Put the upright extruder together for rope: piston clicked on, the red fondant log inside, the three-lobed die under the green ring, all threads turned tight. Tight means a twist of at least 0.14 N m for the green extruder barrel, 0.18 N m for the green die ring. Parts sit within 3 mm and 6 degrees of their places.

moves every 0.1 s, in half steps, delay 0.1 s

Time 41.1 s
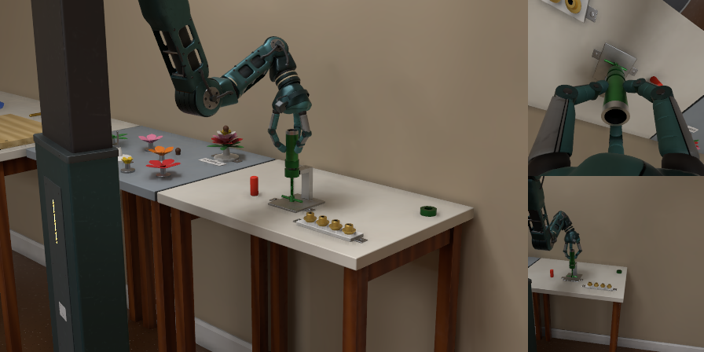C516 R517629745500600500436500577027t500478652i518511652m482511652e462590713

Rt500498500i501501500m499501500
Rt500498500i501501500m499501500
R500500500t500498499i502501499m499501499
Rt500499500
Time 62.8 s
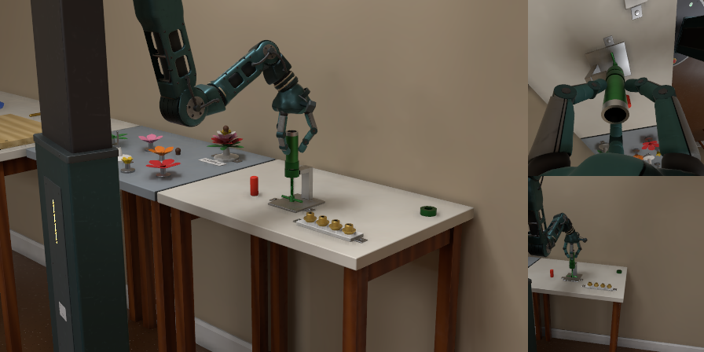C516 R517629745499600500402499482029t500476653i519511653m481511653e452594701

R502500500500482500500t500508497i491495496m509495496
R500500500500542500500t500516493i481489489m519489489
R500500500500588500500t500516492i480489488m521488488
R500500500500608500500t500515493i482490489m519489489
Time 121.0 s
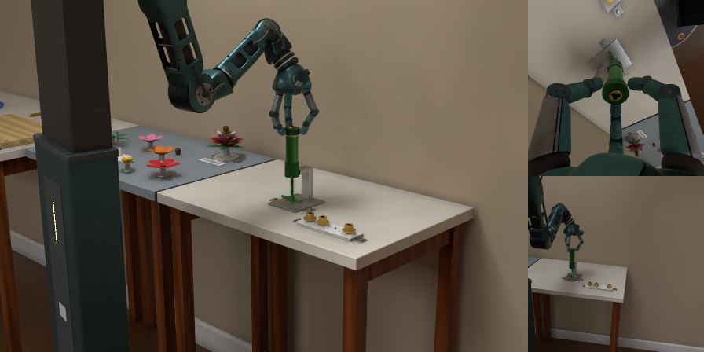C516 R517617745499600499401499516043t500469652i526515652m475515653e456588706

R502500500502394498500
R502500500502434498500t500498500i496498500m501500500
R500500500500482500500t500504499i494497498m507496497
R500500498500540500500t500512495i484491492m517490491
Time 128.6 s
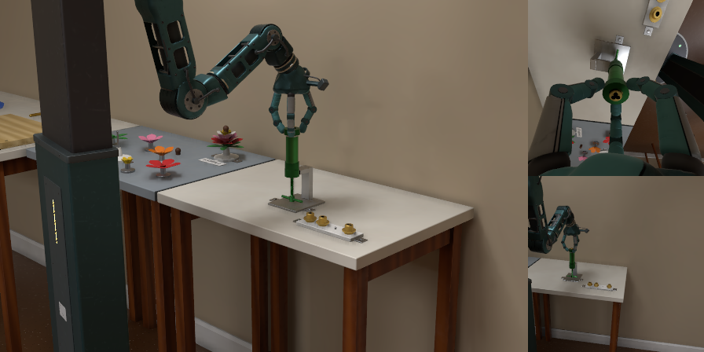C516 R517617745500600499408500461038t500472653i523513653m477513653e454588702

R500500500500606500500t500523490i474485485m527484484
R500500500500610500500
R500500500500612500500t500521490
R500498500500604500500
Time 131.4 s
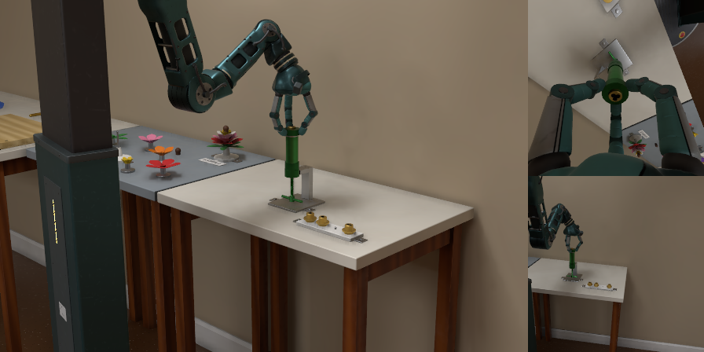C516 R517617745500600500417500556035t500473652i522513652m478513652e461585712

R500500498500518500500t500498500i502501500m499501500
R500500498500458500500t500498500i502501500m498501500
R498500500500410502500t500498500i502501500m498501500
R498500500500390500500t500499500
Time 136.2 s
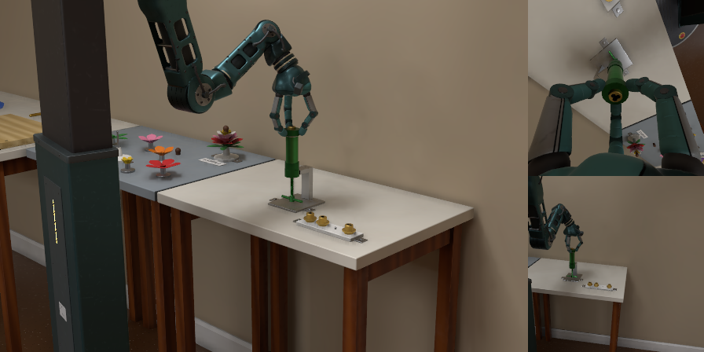C516 R517618745500600500416500554034t500473651i521512652m479512652e461585712

R500498498500524500500
hold
R500498498500500500500t500513495i482490491m520489490
Ri482490491
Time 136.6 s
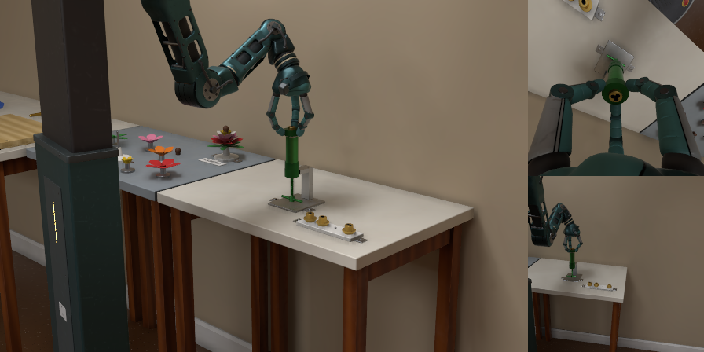C516 R517618745500600500428500570034t500474651i521512652m479512652e462585713

Rt500511496i485492493m517490492
R500498498500502500500t500504499i495497498m506497498
R500498498500506500500t500499500i501500500m499500500
R500500498500506500500
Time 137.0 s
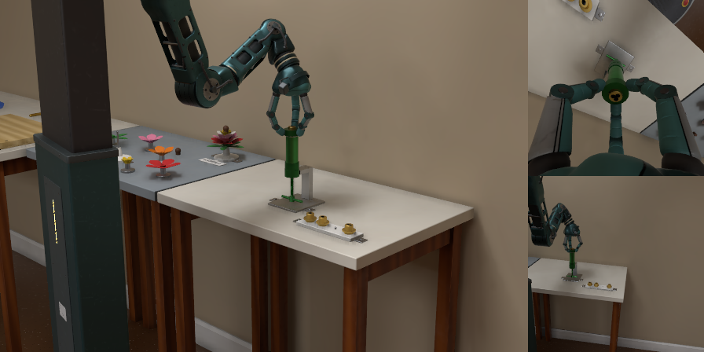C516 R517617745500600500429500571036t500473652i522513652m478513653e462584714

R500500498500494500500t500498500i501501500m499501500
R500500498500454500500t500498500i501501500
R498500500500412502500t500498500i502501500m499501500
R498500500500392502500t500500499m499501499
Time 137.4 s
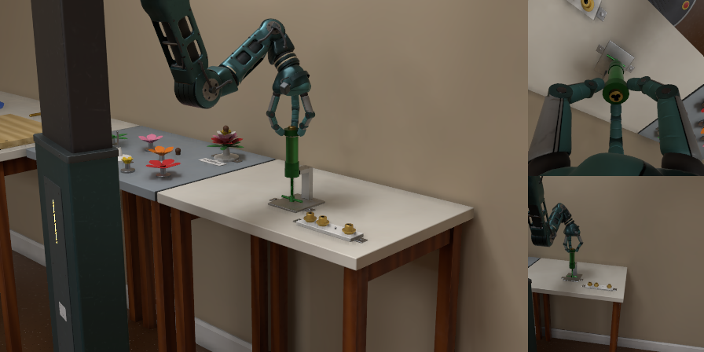C516 R517618745500600500416500555040t500470652i524514652m476514653e459586710

R498500498502386500500t500501500i498499500m501500499
R500500498502386500500t500503501i496498500
R500500500502394498500t500498501m499500500
R502500500500434498500i496498500
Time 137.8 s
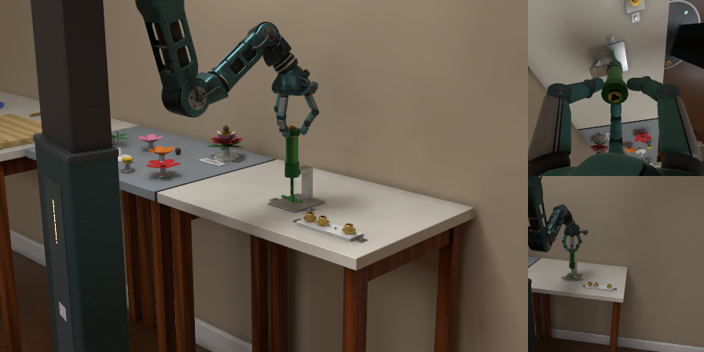C516 R517617745499600499403499476039t500471652i523513652m476514652e454588702

R502500500500482498500t500504499i495497498m504497499
R500500502500542500500t500514496i485491493m515491494
R500500502500588500500t500521492i476486486m524486487
R500500502500610500500m523487488
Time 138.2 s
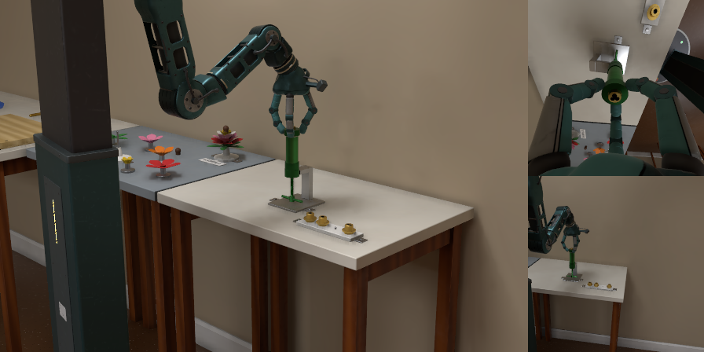C516 R517618745500600500403500478035t500473652i521512652m478513652e455588704

R500500502500614500500t500514495i482490491m517490492
R500498500500614500500t500504499i494497498m506497498
R502498500500608500500t500499500i501500500m499500500
R502500500498570500500t500498500i501501500m499501500
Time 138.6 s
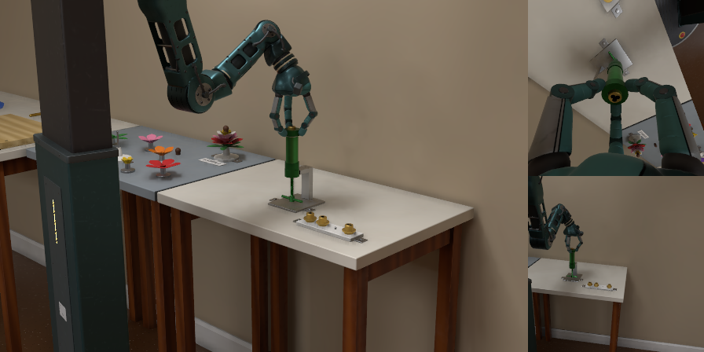C516 R517618745500600501417500556036t500473652i521512652m477513652e461585712

R502500500498520500500t500498500i502501500m499501500
R500500500500458502500t500497500i501501500m498501500
R498500500500410502500t500498500i501501500m498501500
R498500498500390500500t500499500
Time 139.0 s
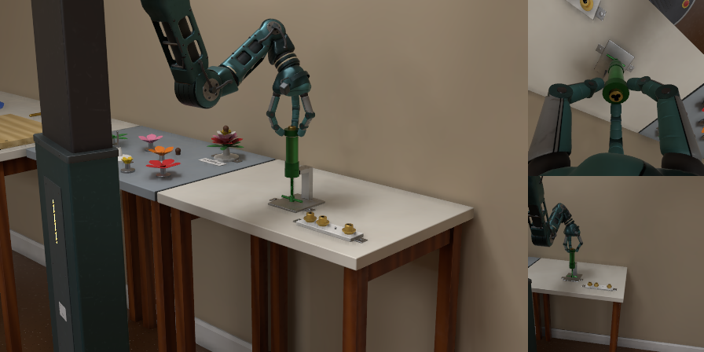C516 R517618745499600500416499555042t500470652i524514653m475514652e459586710

R498500498500386498500t500502500i498499500m502499500
R500500498500386500500t500504500i496498500m503498500
R500500500500394500500t500504500i496498500
R502498500502434498500t500499500i495497500m503498500
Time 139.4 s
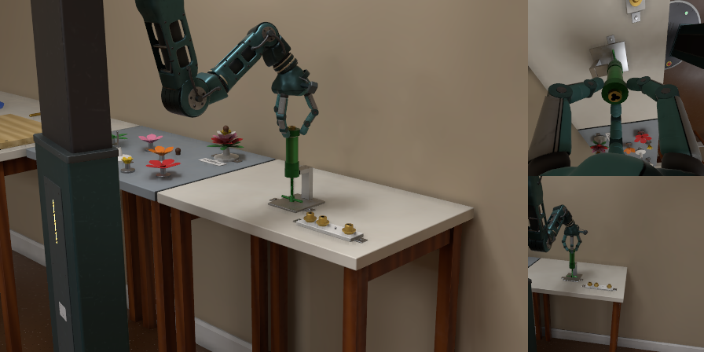C516 R517618745499600499403499475038t500471652i523513653m476514652e454588702

R500500500502484498500t500501500i498499499m500500501
R500500500500542500500t500509497i488493495m510494496
R500502500500588502500t500517493i479488488m520488489
R500502502500610500500t500519492i477487487m523487487
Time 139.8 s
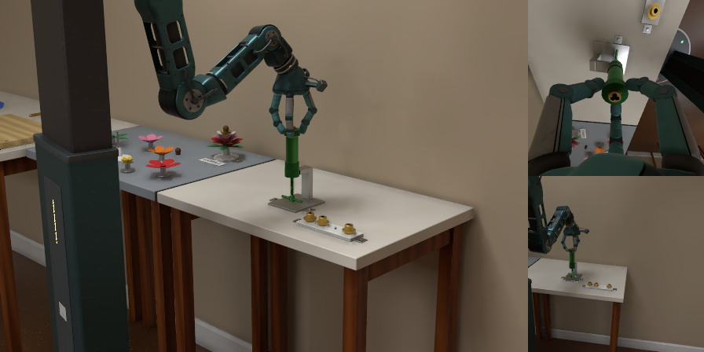C516 R517618745500600500403500477035t500473652i521512652m478513652e455588704

R500500502500614500500t500514494i482490490m518490491
R502498502500614500500t500504499i494497498m506497498
R502498500498606500500t500499501i501501501m499501501
R502498500498568500500t500498500i501501500m498501500
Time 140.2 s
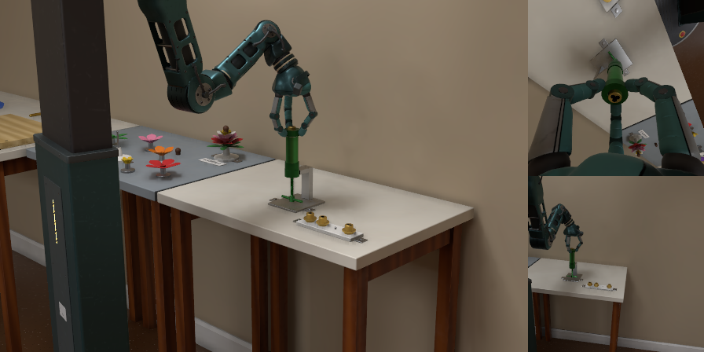C516 R517618745500600500417500556035t500473652i521512652m477513652e461585712

R502500500500518500500t500498500i502501500m498501500
R500502500500458500500t500497500i502501500m498501500
R498500498500412502500t500497500i502501500m497502500
R498500498500390502500t500499500
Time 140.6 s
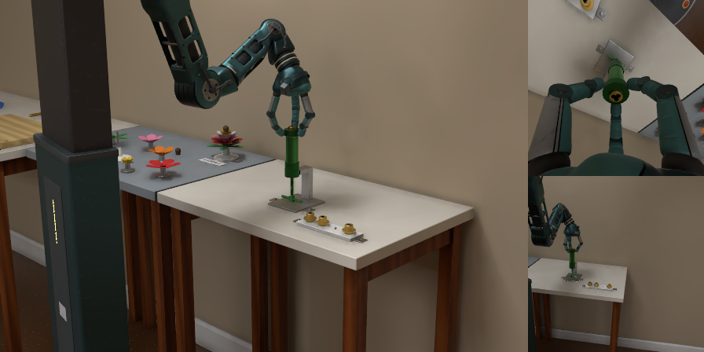C516 R517618745500600500416500555042t500470652i524514653m475514652e459586710

R500500500500386500500t500503500i497498499m503498500
R500500500500386498500t500505500i495497499
R500500500502394498500t500505500i495497500
R502500500502434498500t500499500i501500500m504498500
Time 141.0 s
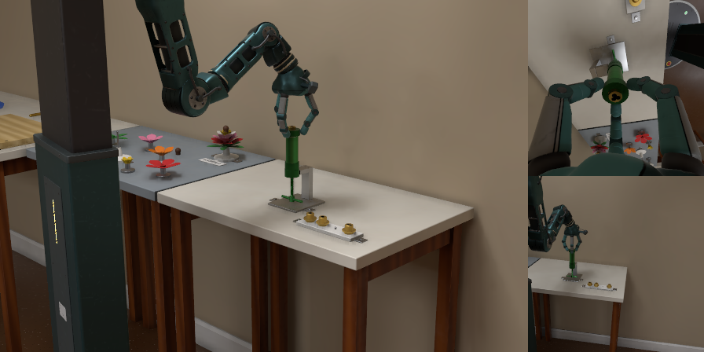C516 R517618745500600499403500475038t500472653i523513653m477514652e454588702

R500500500500482500500t500501500i499499500m501500500
R498500500500542502500t500509497i488493495m511494496
R500500500500588502500t500516494i480488490m518489491
R500500500500610500500t500517493i480489490m519489490
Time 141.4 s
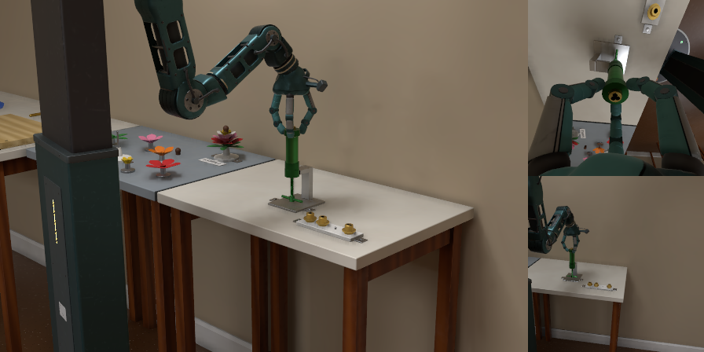C516 R517618745499600500403499478035t500473652i522512653m478513653e455588704

R500500500500614498500t500513495i485491492m515491492
R500500500498614498500t500504499i495497498m505497498
R500500500498606500500t500499500i501500500m499500500
R502500500500568500500t500498500i502501500m499501500
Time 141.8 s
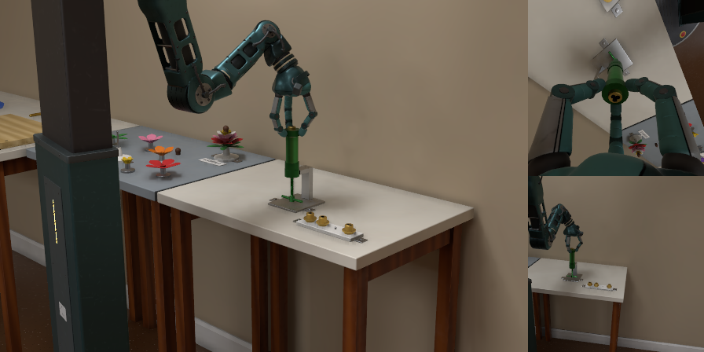C516 R517618745500600500417500556035t500473652i522512652m478513652e461585712

R502500498500518500500t500498500i502501500m498501500
R500500498500458502500t500497500i502501500m498501500
R498500500500412502500t500496500i503502500m497502500
R498500500500390500500t500498500
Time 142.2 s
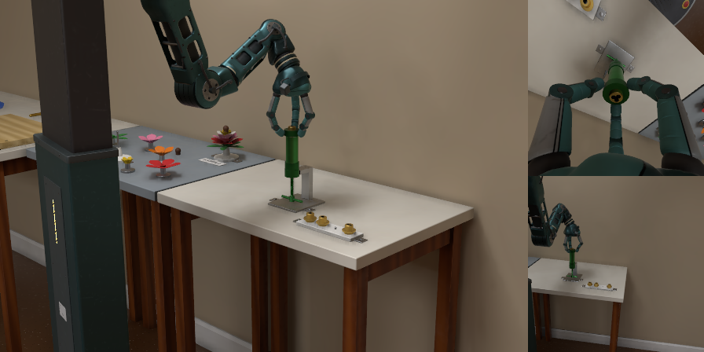C516 R517618745499600500417499555042t500470653i524514653m475514653e459586710

R498498500500386498500t500504500i497498500m503498500
R500498500502386500500
R502500500502394500500t500505500i495497500m504497500
R502500498500432498500t500500499i499500500m505497500
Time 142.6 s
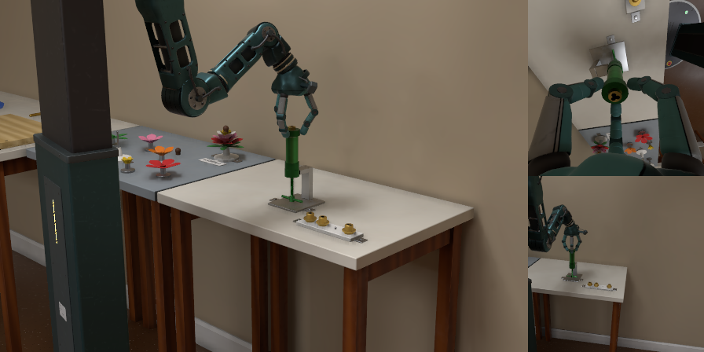C516 R517618745499600500403499476039t500471653i523514653m477513653e454588702

R500500500500482498500t500501499i498499499m501499499
R498500500500540500500t500509497i489493495m511494495
R500502500500586500500t500514496i483490492m516491492
R500500500500606500500t500515494i482490491m518489491
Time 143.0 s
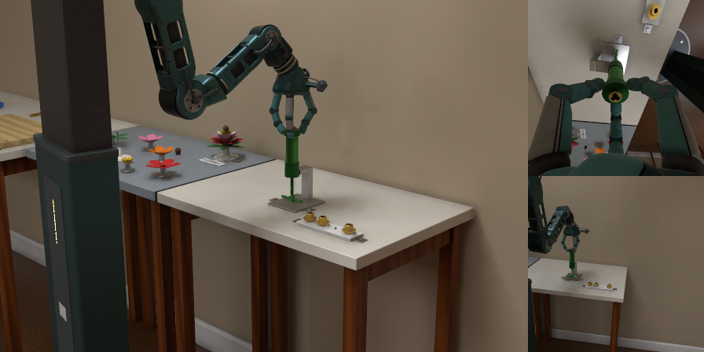C516 R517618745500600500403500477035t500473652i522513652m478513652e454588704

R500500500500610500500t500517493i480488489m520488489
R500500500500612500500t500519492i478487488m523487487
R500500500500604500500t500520491i475486486m525485485
R500498498500566500500t500521490i474485485m526485484
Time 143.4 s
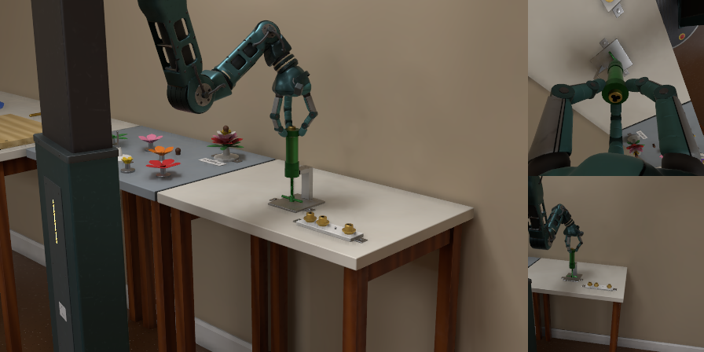C516 R517618745500600500416500554034t500474652i521512652m479512652e460585712

R500498498
R500498498500504500500t500519492i477487488m523486487
Rt500515494i482490491m519489491
Rt500516494i481489490m520488490
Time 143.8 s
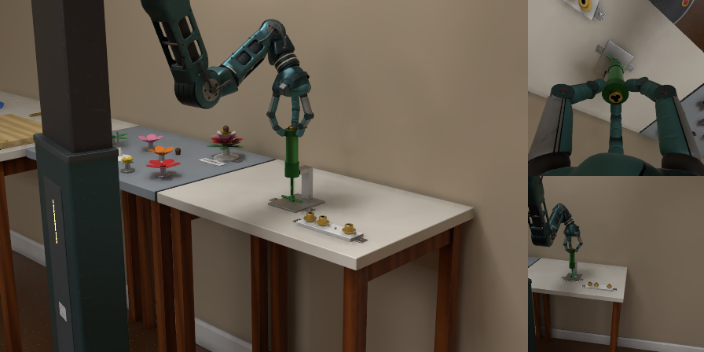C516 R517618745500600500428500570034t500474652i521512652m479512652e462585713

Rt500513495i484491492m516490492
R500500498500502500500t500505499i494497498m506497498
R500500498500506500500t500499500i501500500m499500500
hold
R500500500500496502500t500498500i501501500m499501500
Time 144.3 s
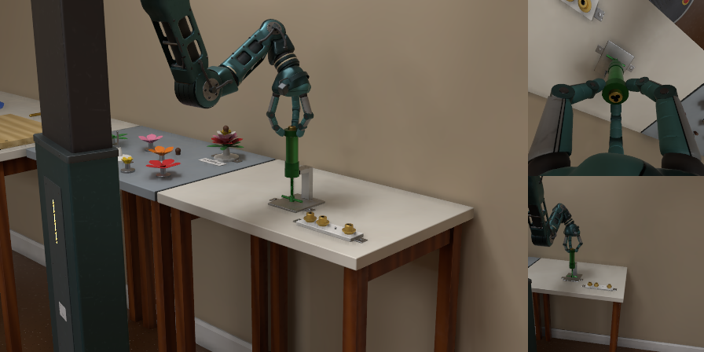C516 R517618745500600500430500571037t500472652i523513652m477513653e462585713

R500500500500456502500t500498500i502501500m499501500
R500500500500412500500t500497499i503502499m498501499
R498500498500388500500t500498499
R498498498500386500500t500503500i498499500m503498500
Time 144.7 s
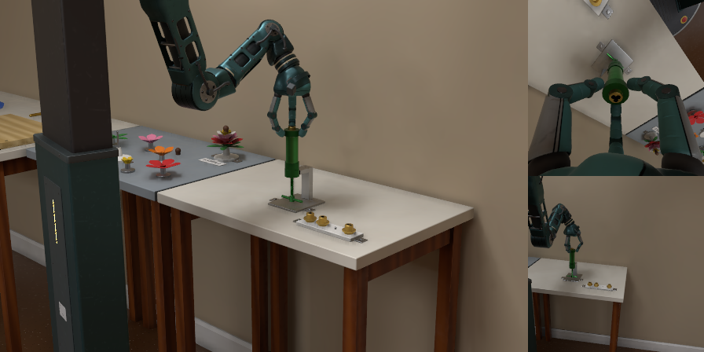C516 R517618745499600500407499536042t500470652i525514652m475514652e457587708

R500500498502388498500t500503501
R502500500502394498500t500503501
R502500500500432498500t500497500i497498500m500500501
R500500500500482500500t500500499i500500501m501499500
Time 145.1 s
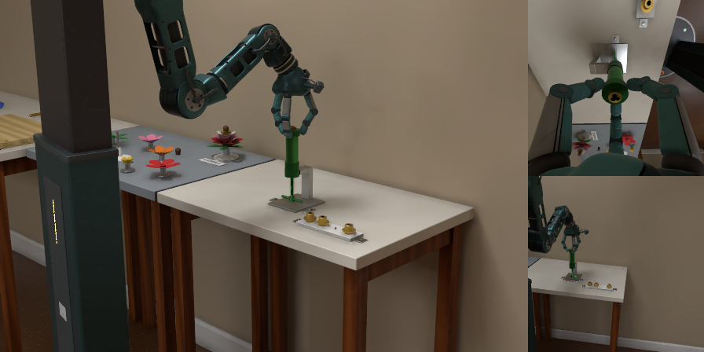C516 R517618745500600500408500461039t500472653i524514652m477513653e454589702

R498502500500542502500t500509497i490494496m511493495
R500502500500586500500t500518494i480489490m522488489
R500500500500606500500t500523491i474485485m527484484
R500500500500612500500
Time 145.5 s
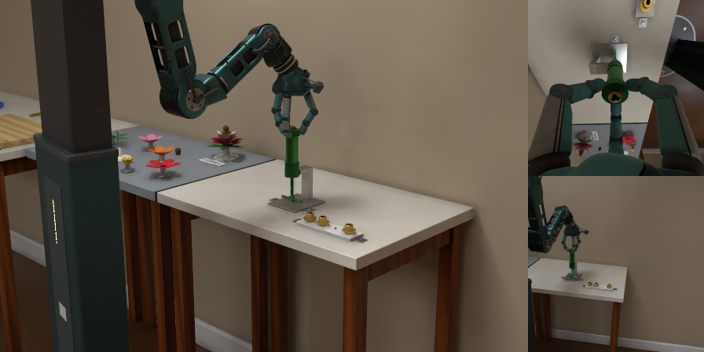C516 R517618745500600500400500496034t500473652i521512652m479512652e455588705

R500500500500612500500i476486486
R500498500498604500500
R500498498498566500500
Rt500518492i479488488m523487487
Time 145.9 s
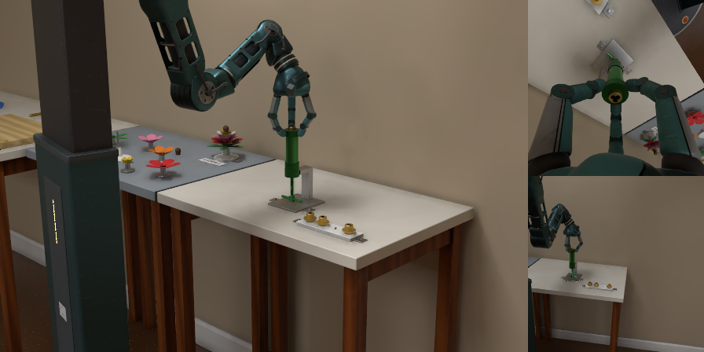C516 R517618745500600500425500566034t500474652i521512652m479512652e461585713

R500498498500504500500t500515494i482490491m520489490
Rt500518493i479488489m522487488
Rt500520491i477487487m525486485
Rt500516493i481489490m520488489
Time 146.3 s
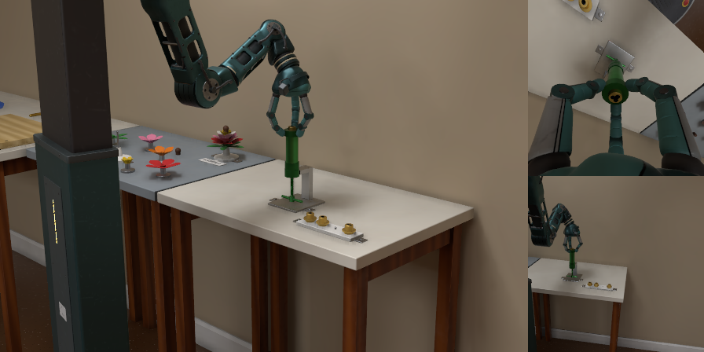C516 R517618745500600500428500569034t500474652i521512652m479512652e462585713

R500498498500504500500t500505498i493496497m507496497
R500498498500506500500t500499500i501500500m499500500
R500498498500506500500t500499500i501501500m499501500
R500500498500496500500t500498500i501501500m499501500
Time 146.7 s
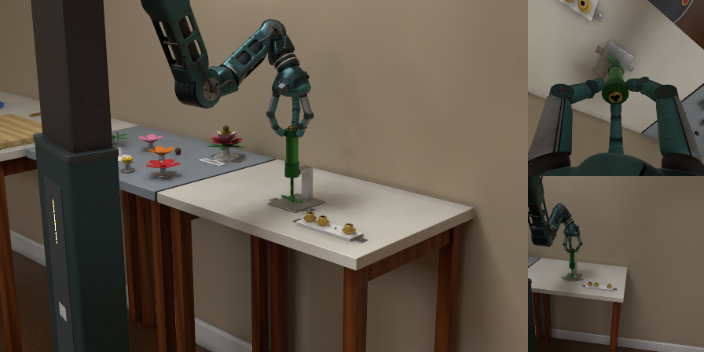C516 R517618745500600500430500572038t500472652i523513652m477514653e462585714

R500500500500454500500t500498500i502501500m499501500
R500500500500412502500t500497500i502501500m498501500
R498500500500390502500t500499500i502501500
R498500498502386500500t500502500i498499500m503498500
